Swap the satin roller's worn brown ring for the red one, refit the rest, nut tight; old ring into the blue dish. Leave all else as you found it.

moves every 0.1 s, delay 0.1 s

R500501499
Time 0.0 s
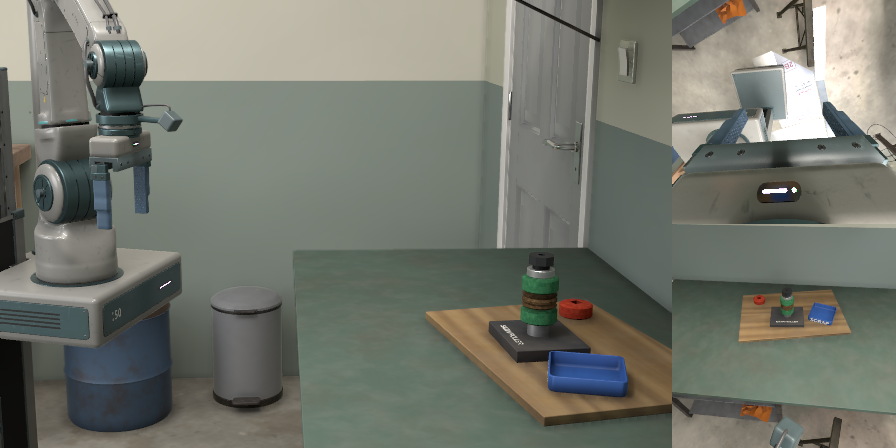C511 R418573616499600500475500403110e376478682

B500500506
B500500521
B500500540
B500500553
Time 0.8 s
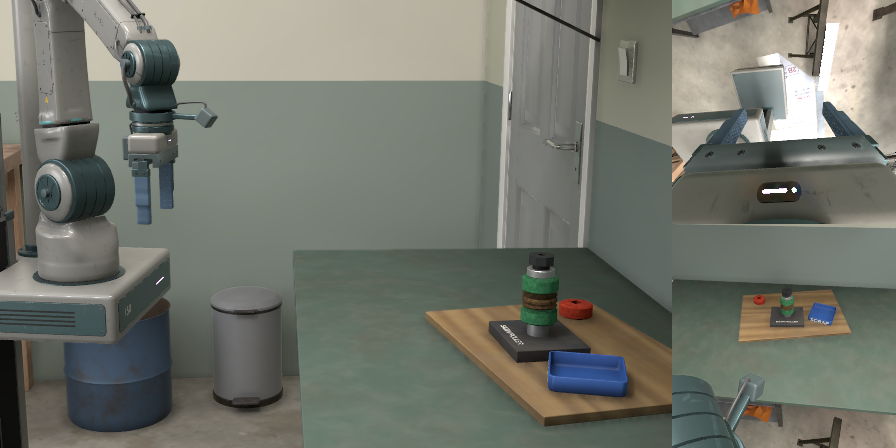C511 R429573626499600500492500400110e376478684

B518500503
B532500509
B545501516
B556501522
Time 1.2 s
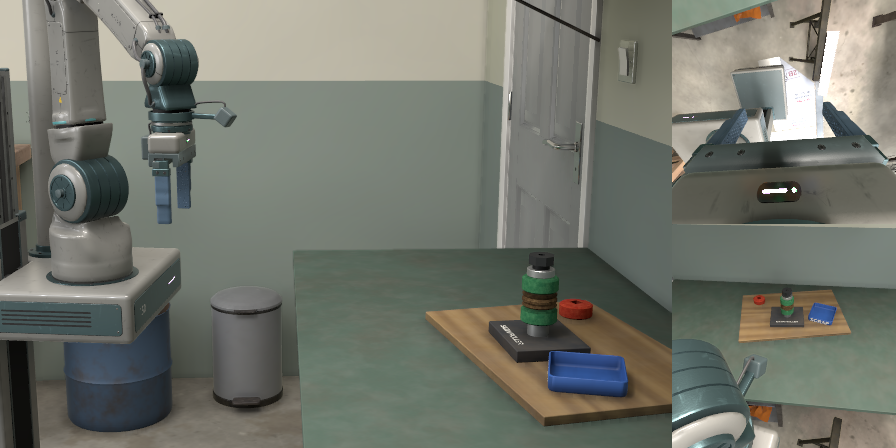C511 R441573626500600500494500400110e388478684

B563501524
B566501524
B566502525
B563502525
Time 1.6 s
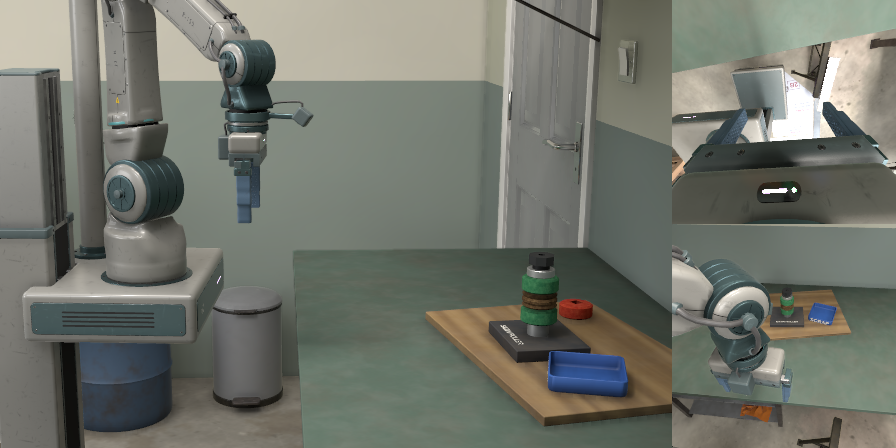C511 R472573630499600500501500400110e414478683

B558501521
B549501516
B538501513
B525501510
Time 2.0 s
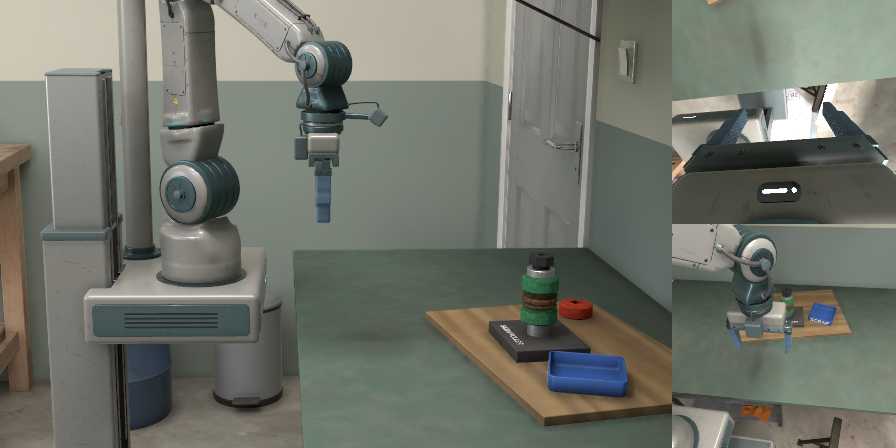C511 R497574634499600500506500400110e434478685

B511500503
hold
hold
hold
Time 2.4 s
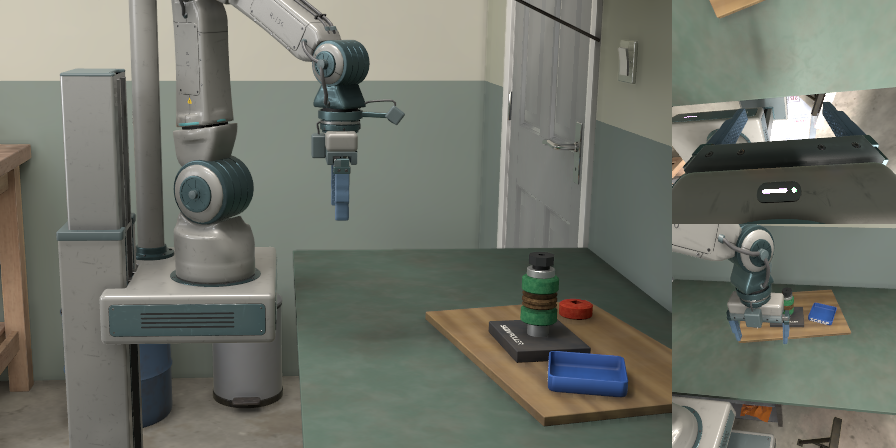C511 R499573635499600500507500400110e437478685

hold
hold
hold
hold
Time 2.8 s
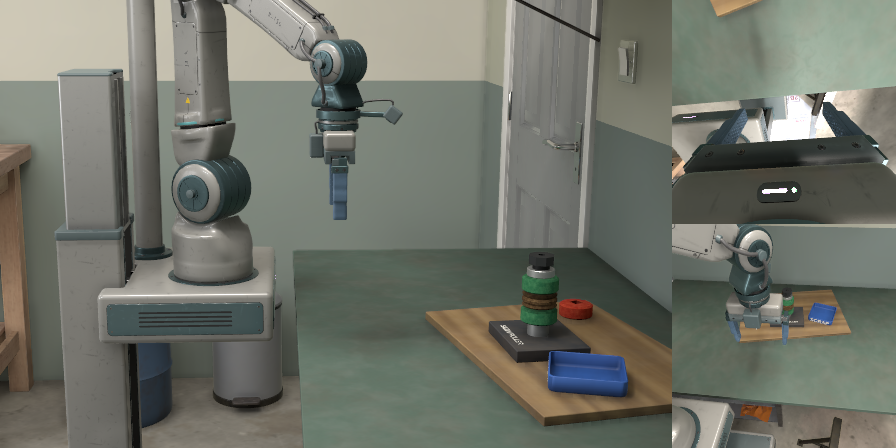C511 R499573635499600500507500400110e438478685

hold
hold
hold
R505501499500502500490
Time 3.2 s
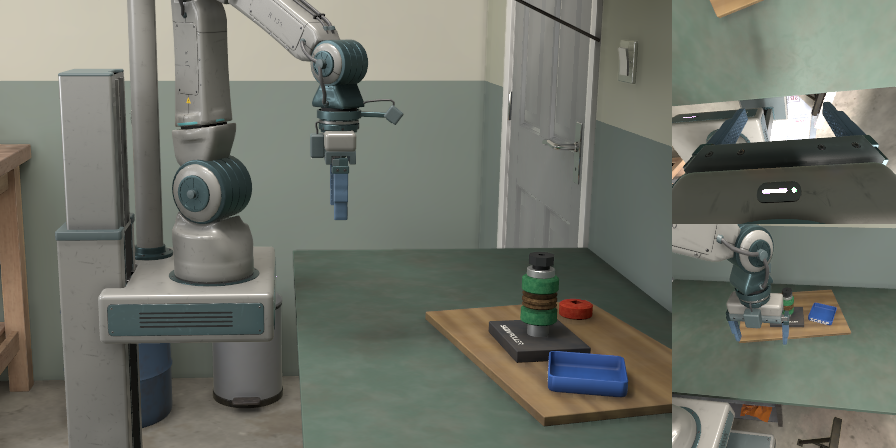C511 R499573635499600500507500400110e438478685

R515503497501506499500
R529505497501513499500
R540506498500521500500
R549506499500528500500
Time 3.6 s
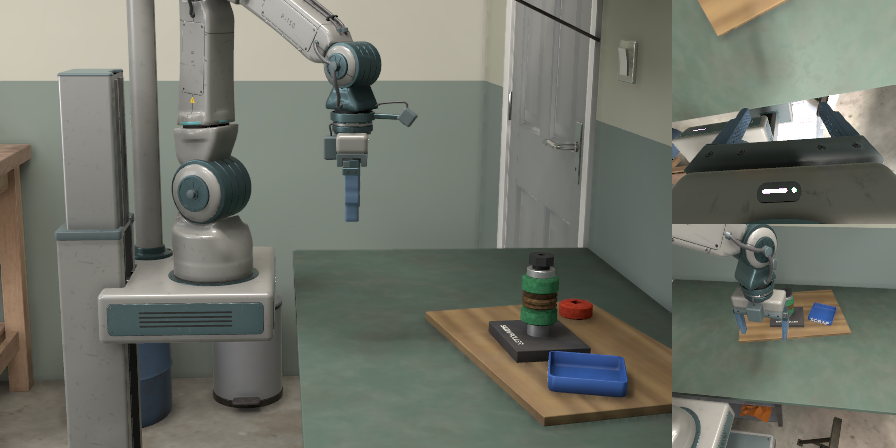C511 R509574635500600500489500401100e446479681

R552507498500533500500
R549507498500536500500
R546507498500536500500
R544505499500536499500
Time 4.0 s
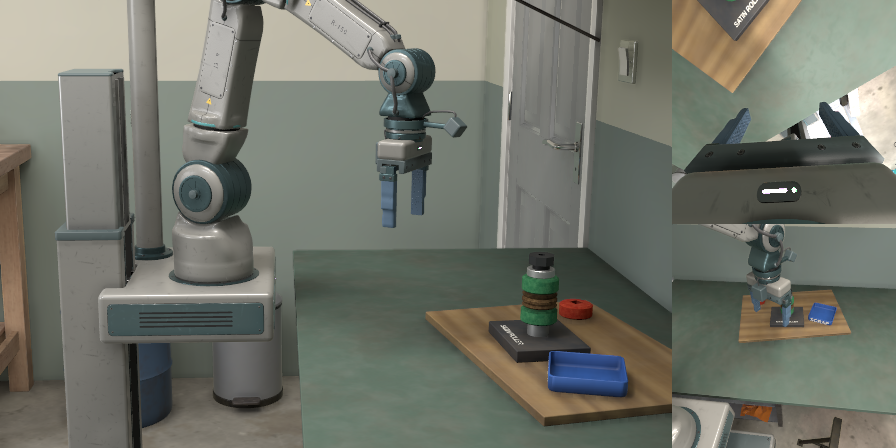C511 R530577635499600500444499417100e463481675

R543505500500536499500
R541504500500537499500
R541504500500537499500
R543505499500537499500
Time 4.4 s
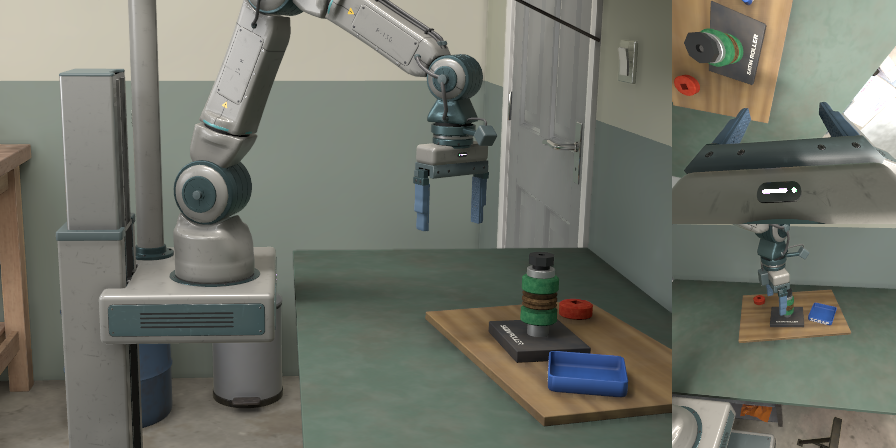C511 R548579635500600500410500456100e477486673

R546507499500536499500
R549507498500535499500
R551506499500534500500
R546506499500528500500
